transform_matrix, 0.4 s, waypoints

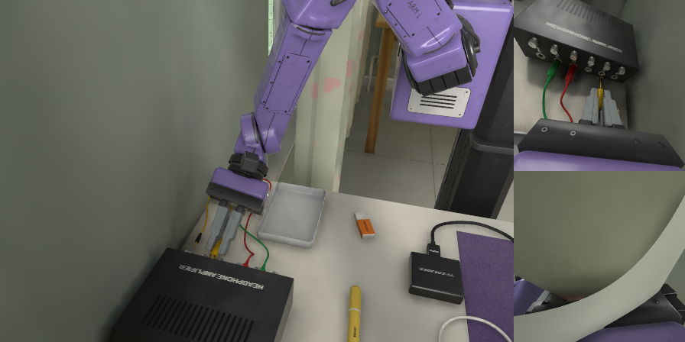R 295 106 337, 10 91 -40, 98 -16 -12, 94. L 374 550 24, 13 78 -61, 98 -3 17, 11. Camera 164 997 524, 24 -78 -58, -96 -29 -1
right matrix: 0.170 0.980 0.104 0.295 0.377 -0.162 0.912 0.106 0.911 -0.116 -0.397 0.337; gripper: 0.094
left matrix: -0.119 0.985 0.127 0.374 0.620 -0.027 0.784 0.550 0.775 0.172 -0.608 0.024; gripper: 0.011

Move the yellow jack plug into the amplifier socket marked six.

right matrix: 0.169 0.980 0.104 0.295 0.377 -0.162 0.912 0.106 0.911 -0.115 -0.397 0.337
left matrix: -0.128 0.984 0.122 0.383 0.614 -0.018 0.789 0.549 0.779 0.176 -0.602 0.024; gripper: 0.000
